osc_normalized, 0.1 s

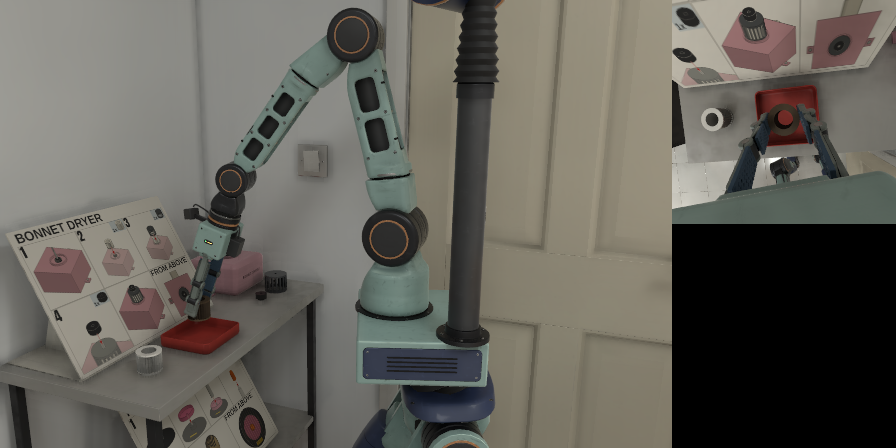R 433 -77 88, 33 -7 -94, -19 -98 1, 46. Base. Camera 87 1095 527, 5 -97 -22, -100 -5 0

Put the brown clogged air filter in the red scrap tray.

[0.000, 0.000, 0.000, 0.000, 0.000, 0.000, 0.44, 0.000, 0.000, 0.000]
